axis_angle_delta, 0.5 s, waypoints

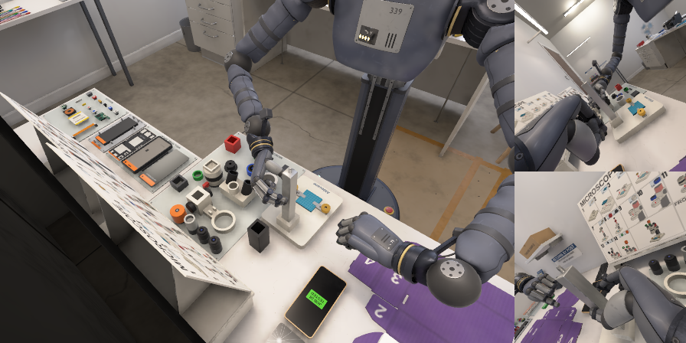R 556 -5 142, 10 95 -28, 99 -11 -1, 21, tips 15 26 124, 24 62 125, 7 62 125, -10 43 56, -22 42 51. L 572 167 146, -11 -49 -87, 18 85 -50, 0, tips 21 -44 80, 18 -47 124, 6 -44 74, -10 -40 66, -22 -39 60. Base. Camera 942 232 754, -50 -42 -75, -59 80 -5

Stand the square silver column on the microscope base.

right position: 0.0 0.0 0.0; rotation: 0.87 0.48 0.13 0.1; gripper: 3.8; thumb: 0.0 -0.9 0.0; index: 0.0 1.2 0.0; middle: 0.0 1.1 0.0; ring: 0.0 0.0 0.3; little: 0.0 -0.2 0.4
left position: -0.1 0.1 0.0; rotation: 0.20 -0.33 0.92 0.7; thumb: 0.1 -0.1 0.1; index: 0.0 -0.1 0.1; middle: 0.0 0.0 0.0; ring: 0.0 0.0 0.0; little: 0.0 0.0 0.1
base: 0.0 0.0 0.0
